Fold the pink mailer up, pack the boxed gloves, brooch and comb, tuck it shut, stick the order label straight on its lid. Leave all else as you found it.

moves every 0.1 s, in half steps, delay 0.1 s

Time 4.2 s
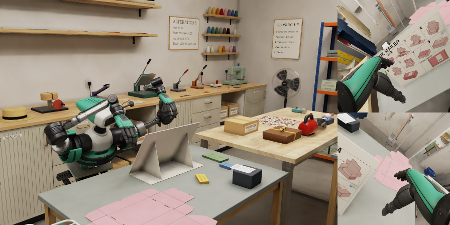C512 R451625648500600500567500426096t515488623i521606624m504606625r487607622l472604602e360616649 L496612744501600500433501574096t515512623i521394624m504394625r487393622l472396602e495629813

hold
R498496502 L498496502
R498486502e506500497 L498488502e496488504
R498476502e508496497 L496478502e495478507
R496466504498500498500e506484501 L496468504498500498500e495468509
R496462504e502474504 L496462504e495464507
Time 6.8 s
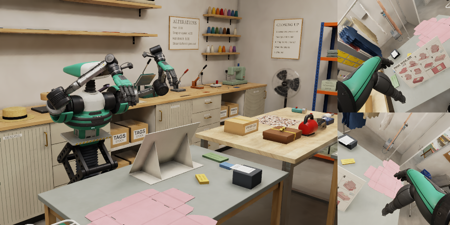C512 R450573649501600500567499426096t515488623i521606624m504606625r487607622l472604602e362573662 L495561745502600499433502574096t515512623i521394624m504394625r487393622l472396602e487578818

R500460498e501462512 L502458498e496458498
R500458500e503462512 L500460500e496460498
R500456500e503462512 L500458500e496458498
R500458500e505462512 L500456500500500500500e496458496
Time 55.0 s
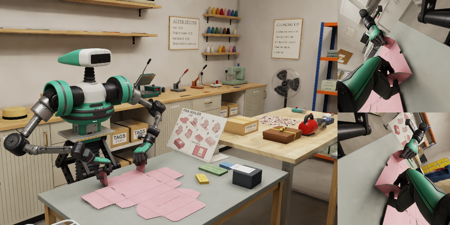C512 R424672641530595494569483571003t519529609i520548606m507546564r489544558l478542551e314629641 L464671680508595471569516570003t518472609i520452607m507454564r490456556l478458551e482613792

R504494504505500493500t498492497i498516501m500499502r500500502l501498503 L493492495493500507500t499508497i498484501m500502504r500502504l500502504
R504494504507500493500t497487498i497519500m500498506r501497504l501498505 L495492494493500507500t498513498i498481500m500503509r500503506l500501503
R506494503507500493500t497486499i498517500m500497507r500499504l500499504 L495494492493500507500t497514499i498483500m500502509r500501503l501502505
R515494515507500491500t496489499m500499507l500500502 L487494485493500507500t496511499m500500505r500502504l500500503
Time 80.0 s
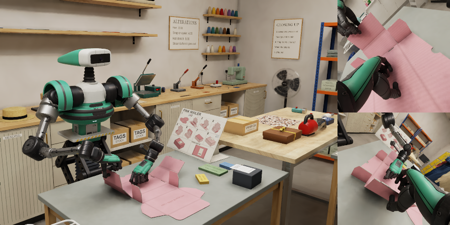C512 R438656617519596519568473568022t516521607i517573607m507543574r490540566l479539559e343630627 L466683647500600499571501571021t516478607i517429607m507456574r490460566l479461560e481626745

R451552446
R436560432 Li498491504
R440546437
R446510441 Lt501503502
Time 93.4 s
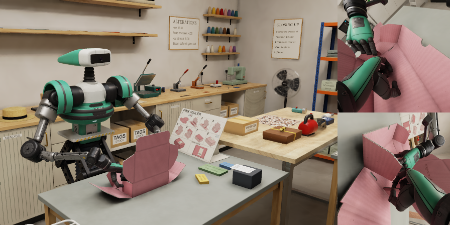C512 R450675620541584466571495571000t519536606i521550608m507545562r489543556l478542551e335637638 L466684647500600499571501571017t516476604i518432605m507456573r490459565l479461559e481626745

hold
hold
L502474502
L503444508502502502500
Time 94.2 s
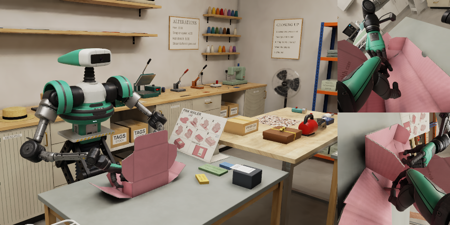C512 R450676620541585466571495571000t519536606i521550607m507546561r489543556l478542551e335637638 L467668651496600496571506570022t516479606i517428607m507456574r490459566l479461560e484623750

hold
hold
R500500498 L500500500
hold
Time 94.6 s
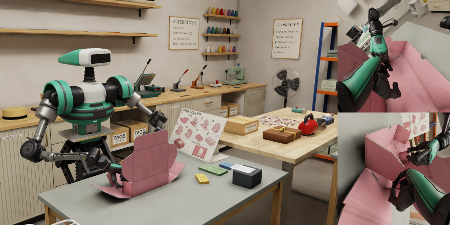C512 R450676621541585466571495571000t519536606i521550607m507546561r489543556l478542551e335637638 L467665652493600495571509570022t516479606i517428607m507456574r490459566l479461560e485622753

hold
L500500500
hold
L500490504496500502500
L505458516489500507500
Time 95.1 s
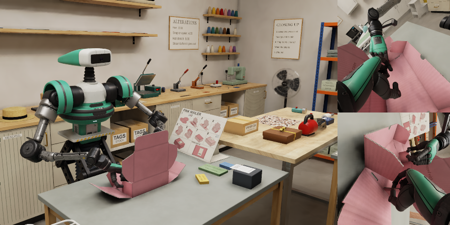C512 R450676620541585466571495571000t519536606i521550607m507545561r489543556l478542551e335637638 L467665653493600495571509570022t516479606i517428607m507456574r490459566l479461560e485622753

L511430531483500514500
L514420543478500520500
L514432545480500522500
L509462527487500515500
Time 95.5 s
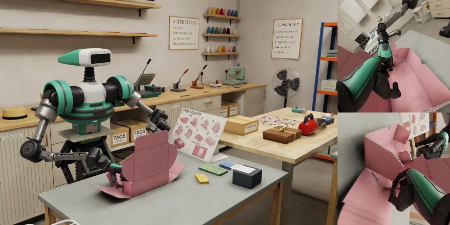C512 R450675620541585466571495571000t519536606i521550607m507545561r489543556l478542551e335637638 L468653658485597483570523568022t516479606i517428607m507456574r490459566l479461560e486620763

L503488510
hold
hold
Lt501500501i500499501
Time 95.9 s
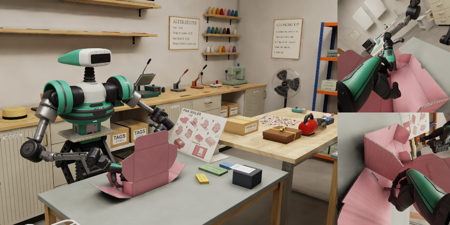C512 R450675620541585466571494571000t519536606i521550607m507545561r489543556l478542551e335637638 L469648661478595478568531566022t516479606i517428607m507456574r490459566l479461560e486620768

Lt518490504i499487506m499500510r500501503
Lt540472500i501462507m498483538r499500521l500500509
Lt547453487i503446498m497435549r495468550l495487534
Lt531442472i509452487m499402521r493415540l484449542
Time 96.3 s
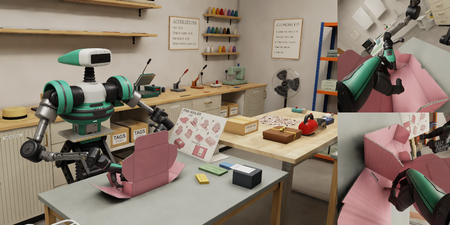C512 R450675620541585466571495571000t519536606i521550607m507545561r489543556l478542551e335637638 L469648661478595478568531566021t537468611i516410615m505455591r490461573l479462562e486620768

Lt502444466i508473486m500412486r493400504l478424518
Lt488463476i506489492m501455476l486437493
Lt489484489i503494494
Lt491496500i502495495m500496496r500493494l502491492
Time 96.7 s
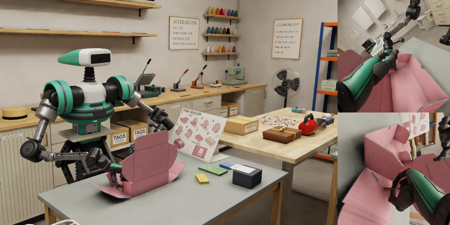C512 R450675620541585466571495571000t519536606i521550607m507545561r489543556l478542551e335637638 L469648661478595478568531566030t564401575i525361602m504350606r482362604l459390597e486620768

L501508508500500502500t495499502l501493493
R498502502 L507528530499502510500
L515548551498504518500m500500499l500497497
R498502502500502500500 L518558563496506522500t500500499m500501500
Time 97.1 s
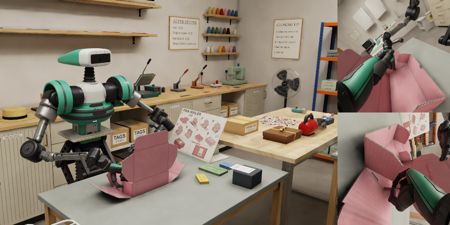C512 R450676620541585466571494571000t519536606i521550607m507545561r489543556l478542551e335637638 L470650664475594478568533566030t556397575i527356597m504346602r482355597l460378586e485620770

R498502502 L516560563496506522500
R496502502500502500500 L515560559498506520500
L513558549498504518500
L507556535499504512500m500499500
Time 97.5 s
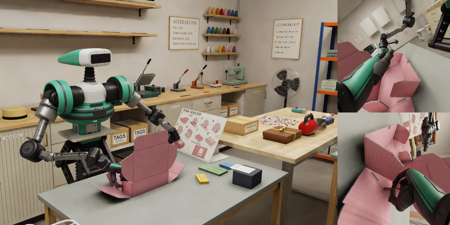C512 R450676621541585465571495570000t519536606i521550607m507545561r489543556l478542551e334637638 L473662676460589476564546562030t556396574i527356597m504347602r482355598l460377585e481623778

L502550522501502506500
L501538508
L502526500m500500499
L507516491m500499498
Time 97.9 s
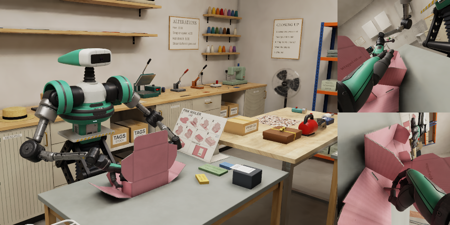C512 R450676621541585465571495570000t519536606i521550607m507545561r489543556l478542551e334637638 L474673682454586476562550561030t556397574i527356597m504346602r482355598l460377585e478626778

L511510487m500501500
L516508482500500500500m500501501
L522510478
L524512476e509502463
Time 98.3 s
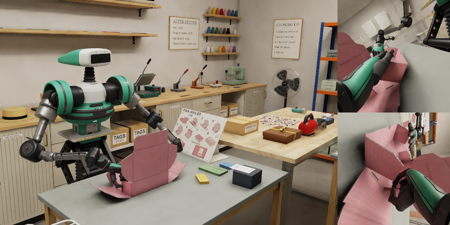C512 R450676621541585465571495570000t519536606i521550607m507545561r489543556l478542551e334637638 L476675679454586476562550560030t556397574i527356597m504347602r482355598l460377585e478628774

L526512474t503501500e510500461
L526514476
L522516478
L520518480t500501502
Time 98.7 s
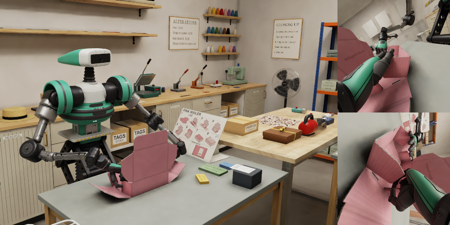C512 R449676621541584465571495570000t519536606i521550607m507545561r489543556l478542551e334637638 L481677674454585476562550560030t559397572i527356597m504347602r482355598l460377585e480628766

L518522482t498500503
L515524485t497500504
L513522485t497501504
L509518489t497501504
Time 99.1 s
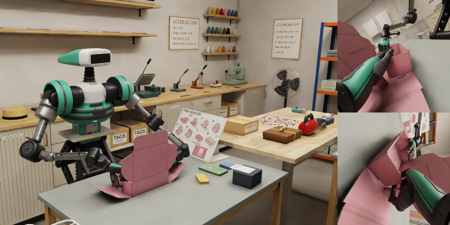C512 R449676621541584465571495570000t519536606i521550607m507545561r489543556l478542551e334637638 L485679669453585476561551561029t556395573i527356597m504347602r482355598l460377585e480628758

L507514491
Lt497500502
Lt502502502l499500500
Lt501501501
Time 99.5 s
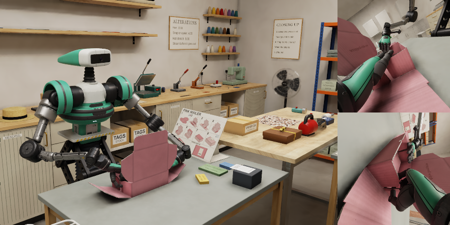C512 R449676621541584465571495570000t519536606i521550607m507545561r489543556l478542551e334637638 L487680667454585476562551560028t552395575i527356597m504347602r482355598l461377585e480628755

Lt504502501l499500500
Lt501501501l499500500
L498510502t501501501
L498514502t501501501l499500499
hold
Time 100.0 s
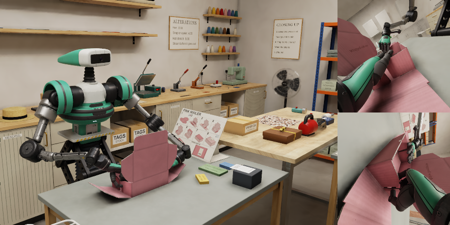C512 R449676621541584465571495570000t519536606i521550607m507545561r489543556l478542551e334637638 L487680667454585476562550560028t552395575i527356597m504347602r482355598l460376584e480628755

L498514502t503502501l499501500
Ll500502502
Lt505503502l500502502
Ll500500501
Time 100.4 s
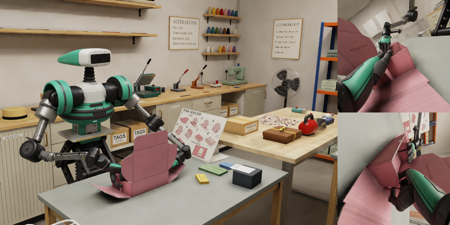C512 R449676621541585465571494570000t519536606i521550607m507545561r489543556l478542551e334637638 L487680667454585476562551560028t552395574i527356597m504347602r482355598l460377584e480628754

Lt506503502
Ri500494496 Lt505503502l500501501
R500500500t501503498i500497498 L496516504t505503502l500502502
Rt500499500i501500500 Lt505503502l500502502
R500498500t500499500i501501500 Ll500502502
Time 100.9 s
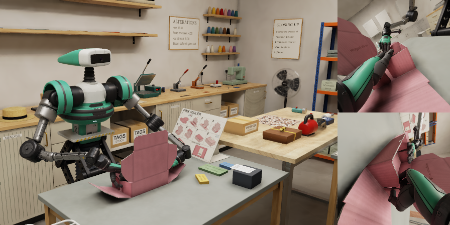C512 R449676621540585465571495570000t519536606i520550607m507545562r489543556l478542551e334637638 L487680667454585476562551560029t555395574i527356597m504347602r482355598l460377585e480628754

R500496500t500498500i500502500 Lt505504503
R502484500t500498500i500502500 Lt505504502
R502470500t500496500i500504500 Lt504503502l499502502
R502452498t500492500i499513500m500499505r500499504l501498503
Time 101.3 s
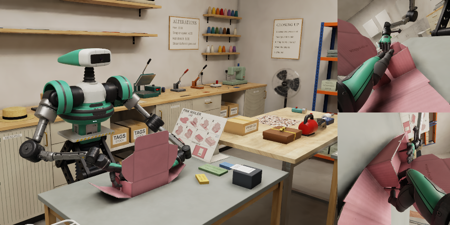C512 R449674621540585465571495570000t518534607i521552608m507545562r489543556l478542551e334637638 L488680667454585476562551560029t556396574i527356597m504347602r482355598l460379586e480628754

R500442498t499490500i499516500m500499506l500499503 Lt503503503
R487438491507500505500t499493501i498512500m500500506r500498507l501498505 Ll500501501
R468444481517498510500t499498500i498505500m499500506r500500504l500499503 Lt502503503l500500501
R449456469526498518500t499501500i497501500m499500505r500500503 Lt502503503
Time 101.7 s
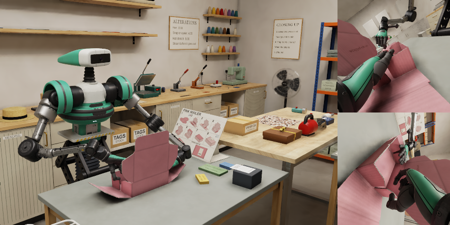C512 R448663620540585466572494570017t518524607i520568608m507544568r490541560l478540554e333634634 L488680667454585476562551560030t557396574i527356597m504347602r482355598l460380587e480628754

R438464459532498521500m500499504r500500502l500500502 Lt502502503l500499500
R432468456536496523500r500500502 Lt504503502l500499499
R430470454538496523500r500500502l501500502 Lt502502502l501499499
R430470454538496525500
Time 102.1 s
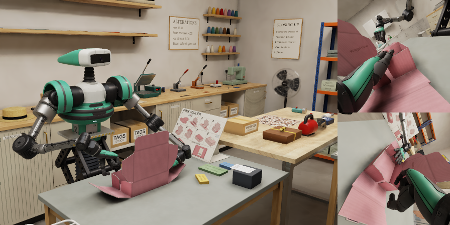C512 R435655614528595486571489569017t517524607i517569608m506543574r490541564l478540557e330628628 L488680667454585476562551560030t556396575i527356597m504347602r482355598l460377585e480628754

R432472456536496525500r500499501l501500501 Ll500499499
R451480468528498518500l500500501 Lt502502502
R479492486 L496516504
R496498496 Lt501502502l499500499
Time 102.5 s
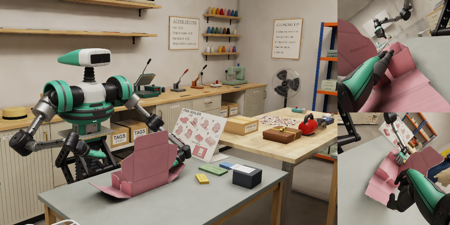C512 R421650607514598510571483568016t517525607i517569608m506543574r490540566l479539559e330622623 L488680667454585475562551560029t555396575i527356597m504347602r482355598l461376584e480628754

hold
Lt503502502l499501500
L494518505t505502501
R502500500 Lt503502501
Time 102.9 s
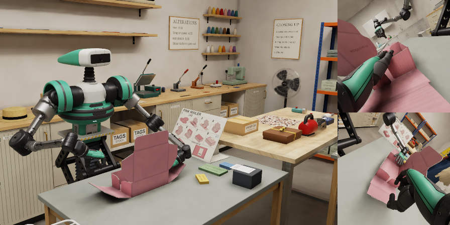C512 R421649607513598512572482568016t517525607i517569608m507543574r490540566l478539559e330622623 L488680667454585475562551560030t555396575i527356597m504347602r482355598l460377585e480628754

hold
Lt502502501
Lt501501502l499499497
Lt502502502l499499496
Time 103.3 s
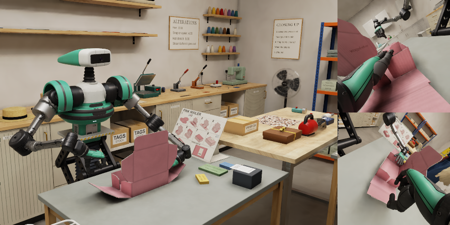C512 R421649607513598512572482568016t517525607i517569608m507543574r490540566l478539559e330622623 L487680667454585475562551560029t555396574i527356597m504347602r482355598l460378586e480628754

Ll499498495
R502500500 Lt504502502l499497494
Rt501499501i500502503m500500502 Ll500497495
Rt501493510i500511513m499502516 Ll500500498
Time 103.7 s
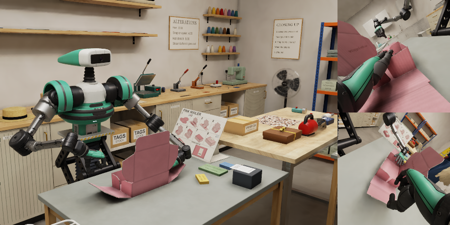C512 R421649607513598512572482568016t517525607i517569608m506543574r490540566l478539559e330622623 L488680667454585476562551560029t554395574i527356597m504347602r482355598l459375581e480628754

Rt501480517i502525517m498517537
Rt500470514i506531511m499549546 Ll500501502
Rt500472505i505523502m501557531 Lt504503502r501503503l501501503
Rt498484500i505510499m502539511 Ll501502504
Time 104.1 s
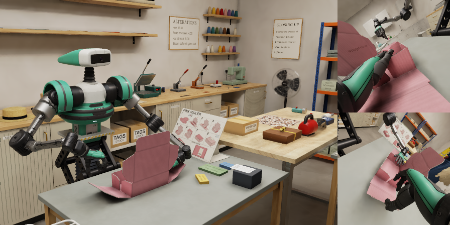C512 R421649607513598512572482568060t518504624i519596626m504562614r490540566l478539559e330622623 L488681667453585476561551561029t555396574i527356597m504347602r482355598l459374578e480628754

Rt497493498m501520500 Lr500499498
Ll500502503
R500500500t499501500i500499500m500499500 Ll500502503
R484508483t500507501i500494501m500490500
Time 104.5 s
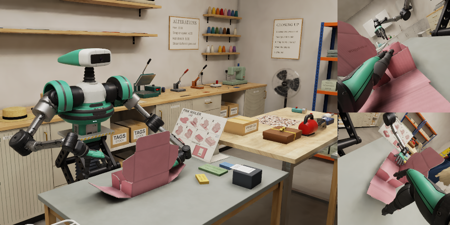C512 R421649607513598512572482568096t515488623i524606624m506605625r490540566l478539559e330622623 L487680667454585476562551560029t556396574i527356597m504347602r483356598l460376582e480628754

R464522459502500500500t500513502i500489501m500487500 Ll501502504
R451530442502500498500t500516501i500486500m500488500 L495516507
R448534436502500498500t500513500i500488500m500488500
R453538442502500498500t500511500i500489500m500488500 L497518506r500500501l500502503
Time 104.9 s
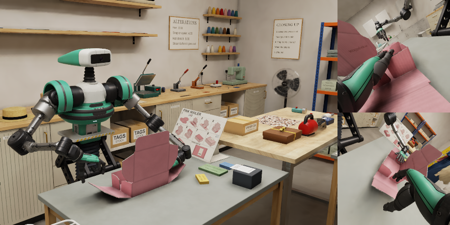C512 R415653600514598513571481567077t515501625i524593625m506592625r490540566l478539559e327621623 L487680667454585476562551560029t556396574i527356597m504347602r482355597l460377585e480628754

R459542451504500498500t500503500i500497500m500498500 Ll500501502
R473554466t500501500m500499500 Lt502503503
R488568481502500498500t500504500i500496500m500497500 Ll500501501
R502578498504498496500i500497500m500497500 Ll499501501
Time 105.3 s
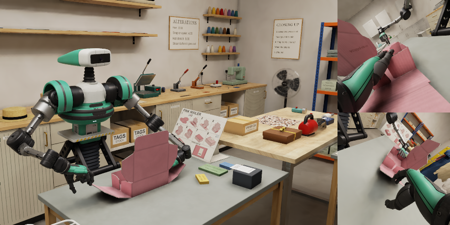C512 R406662590516598515571478567061t515509624i524586625m506584625r490540566l478539559e327621623 L488680667454585475562551560029t556396574i527356597m504347602r482355598l461377586e480628754

R511580509504498496500t499500500i500499500m500499500 Lt502502502
R513558511504500498500t499500500i500499500m500499500 L495518507
Rt500506500i500496500m500497500r500500499
Rt500502500i500498500m500499500r501500500 Ll499500499
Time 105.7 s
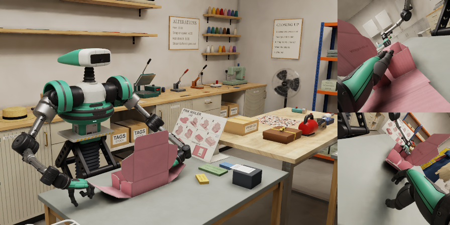C512 R407677591519596518570474567055t515512624i524583625m506581625r490540566l478539559e332626626 L488680667454585475562551560029t554396575i527356597m504347602r482355598l460378587e480628754

Ri500499500
Rt500498500r500500501 Lt502501501l500499498
Lt501501501l500499498
R504500502 Ll500499497
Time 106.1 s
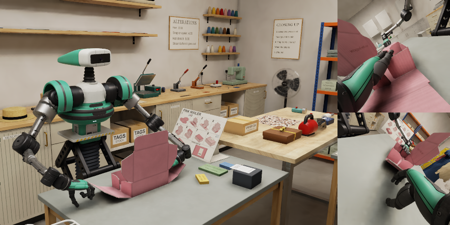C512 R407677591519596518570474566051t515514625i524580625m506580625r491540566l478539559e332626626 L488680667454585475562551560029t554396575i527356597m504347602r482355598l460379588e480628755

R513498511504500496500 L496516504l499498497
R520494520509500489500 Ll499498496
R522482522516500482500 Ll499498496
R524470522522500478500 Ll499498495
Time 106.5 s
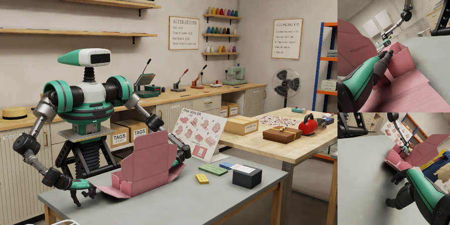C512 R409677593522595521569469566052t515514625i524580625m506580625r490540566l478540559e332627627 L488680667454585475562551560029t553396574i527356597m504347602r482355598l461378587e480628755

R528460524522500478500 Lt501501501l499497494
R533456529520500480500 Lt500501501l498497494
R539452537515500485500 Ll498497493
R544454542511500489500 Lt500501502l499497494
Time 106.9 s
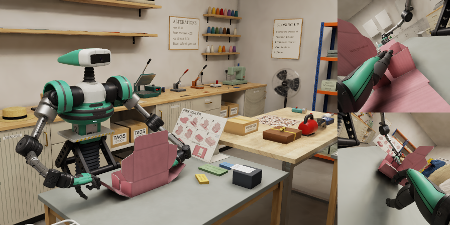C512 R415669599537587534563450560052t515514625i524580625m506580625r490540566l478540559e335630629 L488680667454585475562550560028t552395574i527356597m504347602r482355598l460376584e480628755

R550462546509500491500 L496516504t500501502l499497493
R553474549507500493500 Lt500501502l499497494
R555488551505500493500m501501500 L496516502l499497493
R553500549504500496500 Ll499498494
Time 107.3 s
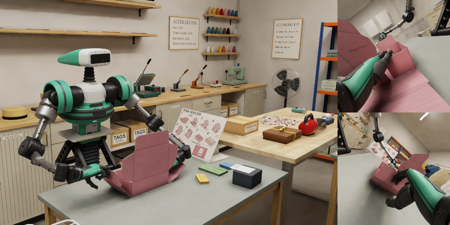C512 R425660608542581540559442556051t515514625i524580625m506580625r490540566l478540559e336633632 L488680667454585475562551560028t550395574i527356597m504347602r482355598l459373579e480628755

R548508544 Ll500498495
R542510540 L496516504l500499496
R542508540 Ll500500497
R544504542495500507500m499500500
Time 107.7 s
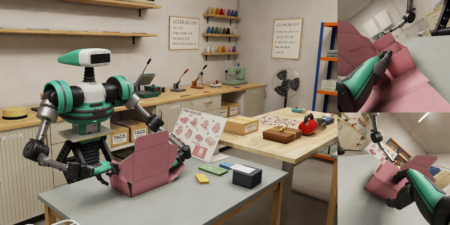C512 R435661618544580541558440555052t515514625i524580625m507581625r490540566l478540559e340636635 L487680667454585475562551560028t550395574i527356597m504347602r482355598l459371577e480628754

R546500540487500515500i500501500
R542498538482500520500 Lr500502502l500503503
R533500531480500518500i500505501e507490485 L498516504t501501501r500503502l500503505
R524504522482502518500 Lr500501501l500503505
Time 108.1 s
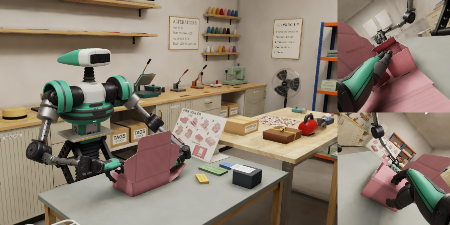C512 R444661625536586535563449559050t515513625i524578625m506579625r490540566l478540559e344637635 L487681667454585476562551560028t550395574i527356597m504347602r483355598l459372575e480628754

R517504514483502516500i500502500 L496516504r500498497l500502504
R515504511487500513500i500500499m500502501 Ll500502504
R509502507493500509500i500499500m501503502 Lr500498497l501502504
Ri500499500 Lr500499499l501502504
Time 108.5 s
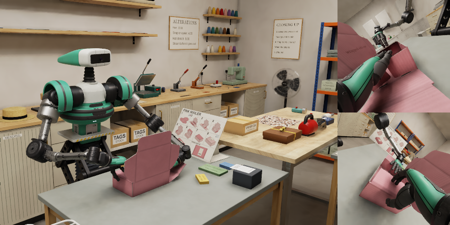C512 R447662629527593525568464564052t515513625i524581625m506579625r490540566l478540559e345635632 L487681667454585475562551560028t549394574i527356597m504347602r483356598l459374580e480628754

Lr500500501l501502504
hold
Rm500501500 Lr500501501l500503504
Ll500502503
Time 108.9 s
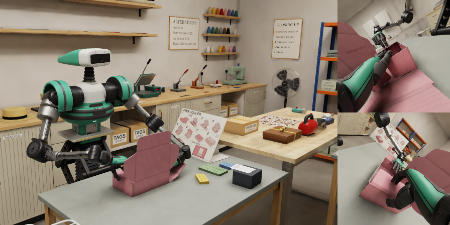C512 R447662629525594524568465564052t515513625i524580625m507581626r490540566l478540559e346635632 L487681667455586475562551560028t549394574i527356597m504347602r482354597l460375582e480628754

Ll499502503
Ll499502503
Rm500499500 L497518506506500503500l499502502
hold
